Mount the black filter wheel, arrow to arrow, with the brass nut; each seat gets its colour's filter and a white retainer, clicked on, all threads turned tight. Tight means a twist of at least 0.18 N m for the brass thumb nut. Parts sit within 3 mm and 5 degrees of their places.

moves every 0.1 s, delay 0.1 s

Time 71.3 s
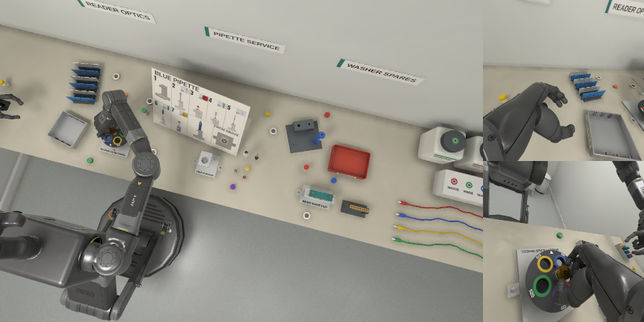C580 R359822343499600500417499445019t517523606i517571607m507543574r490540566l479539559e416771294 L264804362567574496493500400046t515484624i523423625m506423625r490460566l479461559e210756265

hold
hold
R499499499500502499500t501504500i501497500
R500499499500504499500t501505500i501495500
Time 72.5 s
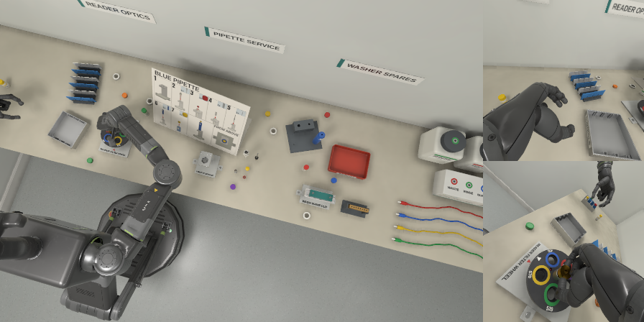C580 R360822344501600499402501522010t516529605i518565607m507543571r490540563l479539557e435770286 L265803361567574496493500400046t515484624i523423625m506423625r490460566l479461559e210756265

R501498498501542501500m500500497l500500498
R500498496500541500500m500500497r500500497l500500498e507491497
R501498497500543500500
R501499498500544500500m500500497r500501497l500501498
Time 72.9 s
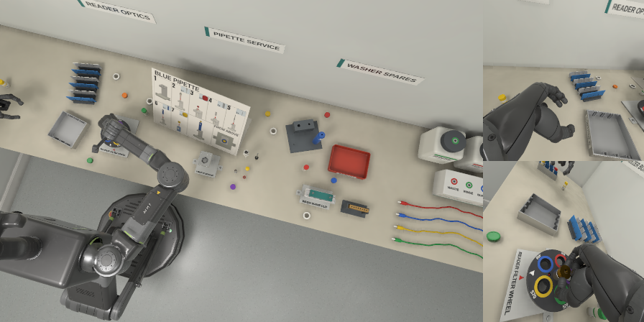C580 R360822343500600499435501576010t517530606i517565607m507543567r490540560l479540554e442763283 L265804362567574496493500400046t515484624i523423625m506423625r490460566l479461559e210756265

R501499498501548500500
R500499498501551499500
R500498498501556499500m500501498r499501498l500501498
R500498498500559499500e457508521
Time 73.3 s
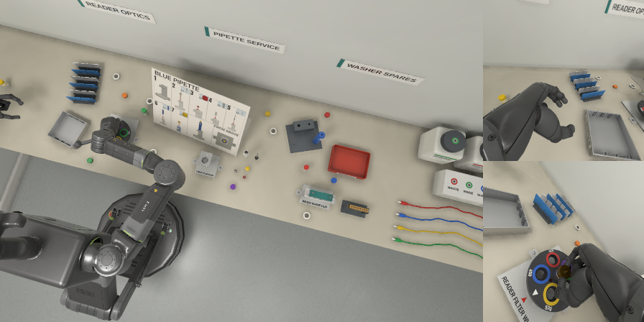C580 R360822343500600499487501599010t517529606i518565607m507543565r490541558l479541552e438765285 L265803361567574496493501400046t515484624i523423625m506423625r490460566l479461559e210756265

R500498498500561499500
R499498498500561499500
R499498498500552499500m500501499r500502499e452506514
R501499499500498500500
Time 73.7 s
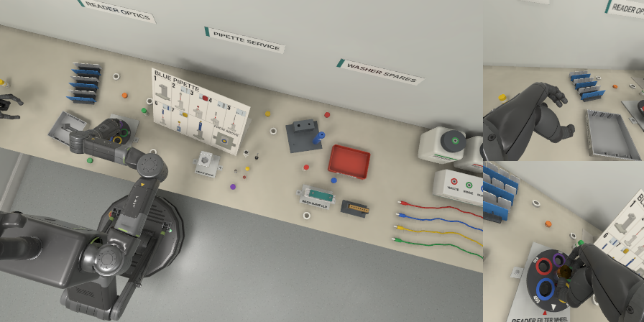C580 R360822342499600500567501574010t517529606i518565607m507544563r490542556l478541551e417770293 L264803361567574496493501400046t515484624i523423625m506423625r490460566l479461559e210756265

hold
hold
hold
hold
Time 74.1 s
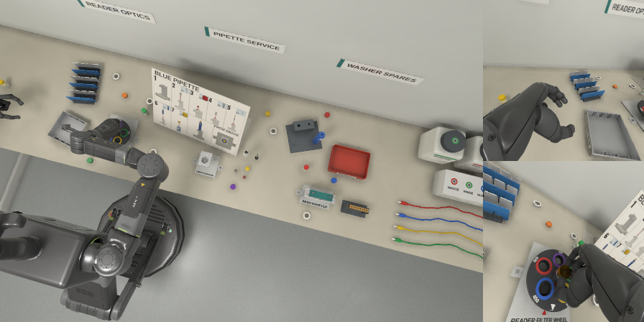C580 R360822342499600499552501585011t519529606i518565607m507545562r490543556l478541551e422768292 L265803361567574496493501400046t515484624i523423625m506423625r490460566l479461559e210756265

R500498499500498499500t500515494i503484492
R501498499501496499500t500507498i501492497
R501498500501491499500t500499500i500499500
R501498500501484500500i500501500
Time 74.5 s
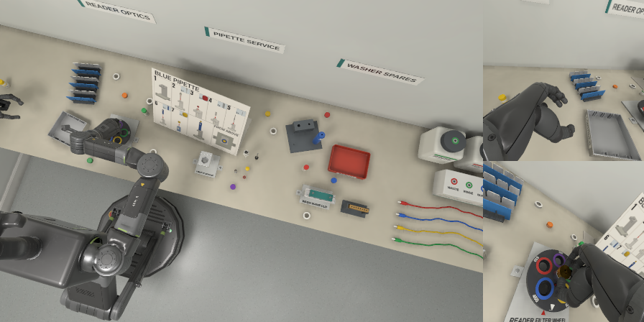C580 R360822342500600500549500587011t518529606i517565608m507545562r490543556l478541551e422768292 L265803362567574496493500400046t515484624i523423625m506423625r490460566l479461559e210756265

R501499500500470500500t500498499i500501499
R501499500500456500500t500498499i500502499
R502499500500447500500t499496499i500503499
R502499500500446500500t498495500i499504500m500499505r500498504l500500503e534492483
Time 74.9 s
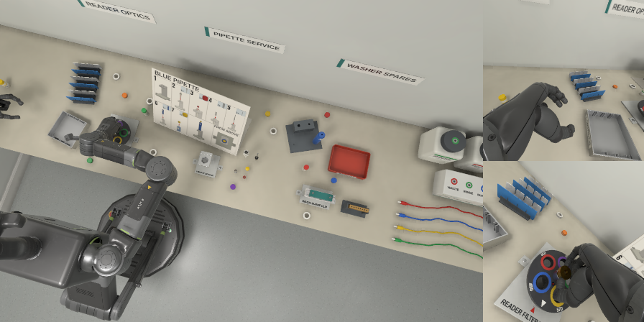C580 R360822343500600500508500600016t519526606i517568607m507545562r490543556l478541551e431767289 L264803361567574496493501400046t515484624i523423625m506423625r490460566l479461559e210756265

R501499500500448501500t498497500m500498507l500499503
R500499500500452501500t499499501m500498508r500498507l501498506e517486491
R500499500500455501500m500500507r500500504l500499504
R500498501500458501500r500500503l500500503
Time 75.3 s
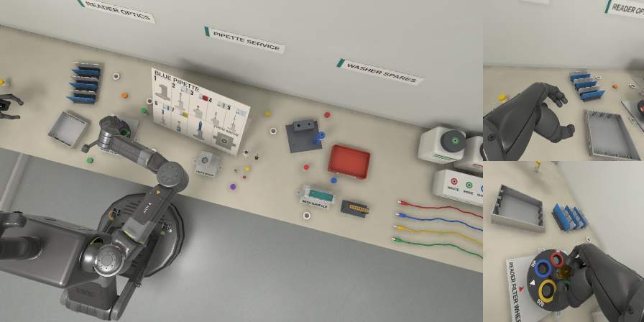C580 R360822343501600500443501582020t517522606i517571608m507543570r490541561l478540555e441764284 L265803361567574496493501400046t515484624i523423625m506423625r490460566l479461559e210756265

R500499500500460501500m500501503r500500502l500500502
R500499500500460501500r500500502
R499499500501459500500r500500502e484528506
R499499500500457500500r500500502l501500501
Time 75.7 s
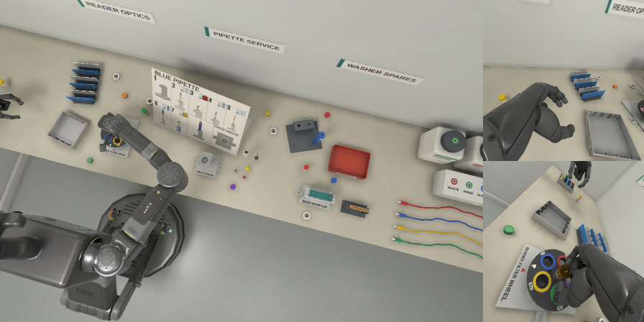C580 R360822343500600500409500541020t517522607i517571608m507544574r490541564l478540558e441765284 L265803362567574496493501400046t515484624i523423625m506423625r490460566l479461559e210756265

R499500499500452500500
R500499499500448500500r500499501
R499499498500445501500l500499501
R499498498500451501500
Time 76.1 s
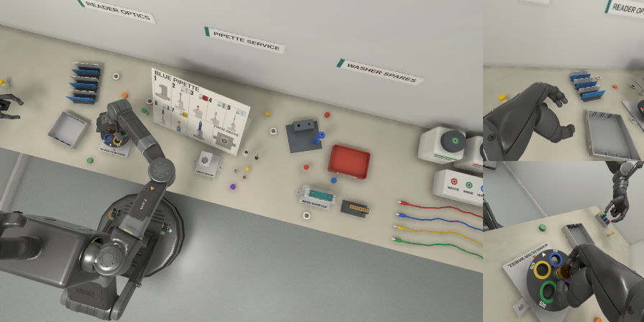C580 R360822344500600499402500478020t517522607i517571608m507544574r490540566l479540559e429772289 L265803362567574496493500400046t515484624i523423625m506423625r490460566l479461559e210756265

R500498498501469500500
R501498499501487499500
hold
hold
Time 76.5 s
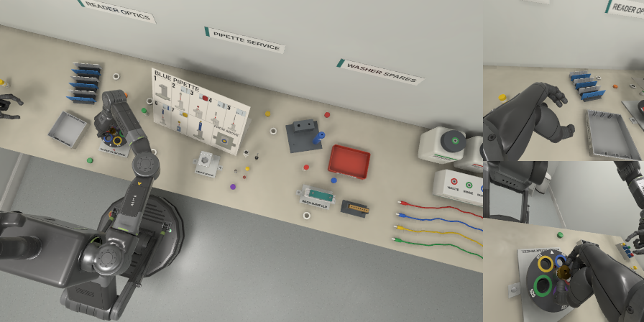C580 R359822343500600500417500445020t517522607i517571608m507544574r490540566l479539560e415771294 L264804362567574496493500400046t515484624i523423625m506423625r490460566l479461559e210756265

hold
hold
R500499499500502500500t500504500i500496500
R501499498501504500500t501505500i501495500
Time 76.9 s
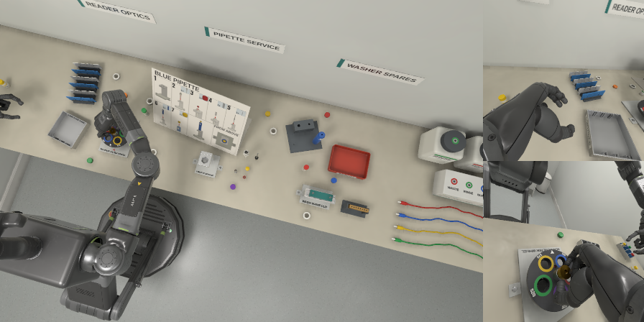C580 R359822343500600500417500445020t517523607i517571608m507544574r490540566l479539560e415771294 L265803362567574496493501400046t515484624i523423625m506423625r490460566l479461559e210756265

R501500498501506500500
R501500499500511500500t500503500i500495500
R502499500500528500500t500499500i499500500e530503490
R502499499500546500500t500504498i501494498m500500499r500500499l500501499
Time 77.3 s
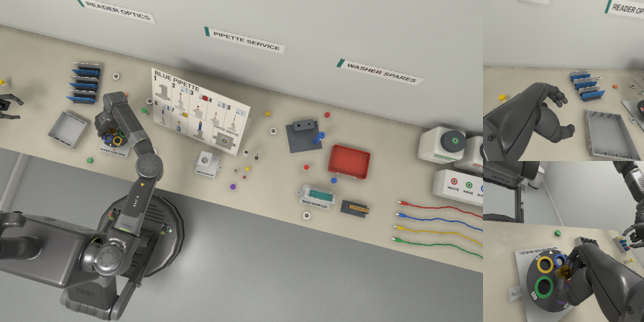C580 R359822343500600500411500455013t517527607i517566608m507544574r490540566l479539560e418772293 L265803361567574496493501400046t515484624i523423625m506423625r490460566l479461559e210756265

R503499498501554500500t501511495i502488494m500500497r500500497l501500497
R503499498501554501500t502517493i504483491e543494479
R502498499501550501500t502515494m500500497r500500497l501501497
R502498499500546501500t503516493i503482491m500500497r500500497l501501497
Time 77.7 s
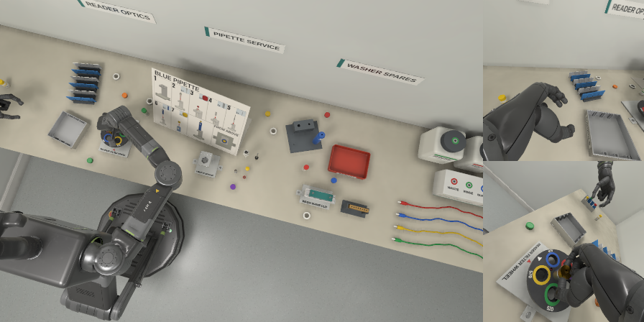C580 R360823343501600500402501522010t517529605i520565607m507544571r490540563l479539557e436772286 L265803361567574496493501400046t515484624i523423625m506423625r490460566l479461559e210756265

R501498498500543501500m500500497
R501498497500543501500m500500497r500500497l500500498e508493496
R501498497501543500500m500500497r500500497l500500498
R501498497501544500500
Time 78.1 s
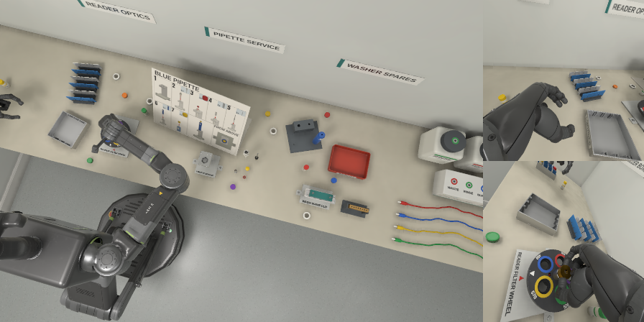C580 R360823343500600499431501572010t516530606i521565607m507544567r490540560l479540554e442767282 L265803362567574496493500400046t515484624i523423625m506423625r490460566l479461559e210756265

R501498498501549499500m500500497r500501498l500501498
R501498497500554500500
R501498497500559500500e464508519
R500498498500561499500t504516493m500501498r500501499l500501499
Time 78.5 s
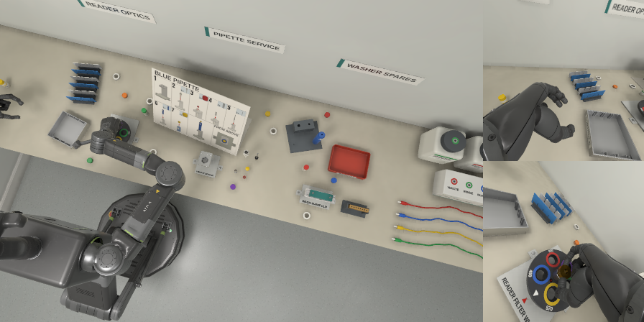C580 R360823343499600499490501599010t517530606i521565608m507544564r490541558l479541552e438770285 L265803362567574496493500400046t515484624i523423625m506423625r490460566l479461559e210756265

R500498498500562498500
R500498498500560499500e446506519
R500498498500549499500r499501499e455496515
R500498498500535498500e467488511
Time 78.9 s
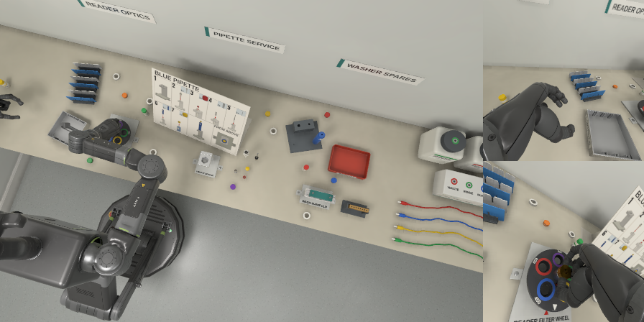C580 R360823342499600500564501577011t517529606i521565607m507545563r490541557l478542551e420774292 L264803361567574496493501400046t515484624i523423625m506423625r490460566l479461559e210756265

R500498498500524499500e476486508
R501498499500521499500e479487506
R500498499500520500500
R500498499500520499500e480495504
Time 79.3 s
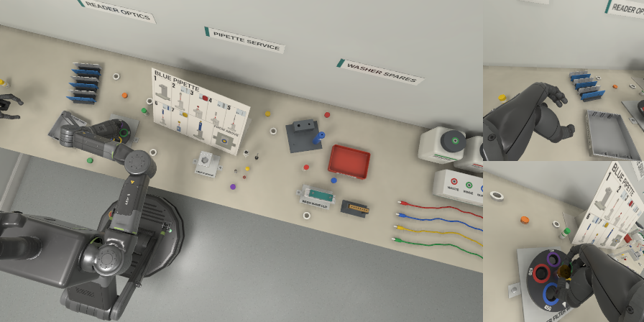C580 R360823342500600500586500551011t517529606i521565607m507545563r490542556l478542551e411769295 L265803361567574496493501400046t515484624i523423625m506423625r490460566l479461559e210756265

R501498499500514500500
R501498499500507500500t505516492r500501499
hold
R501498499
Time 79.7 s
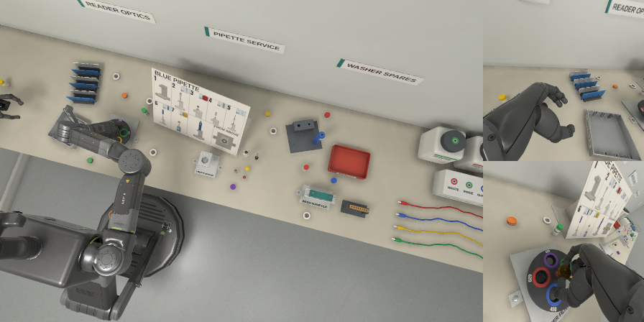C580 R360823342500600500593500536011t518529606i521565608m507545563r490542556l478542551e406768296 L264803362567574496493500400046t515484624i523423625m506423625r490460566l479461559e210756265

hold
Rt501510496i500488494
R501498500500498500500t500502499i500498499
R501498500500495500500t499499500i500501500
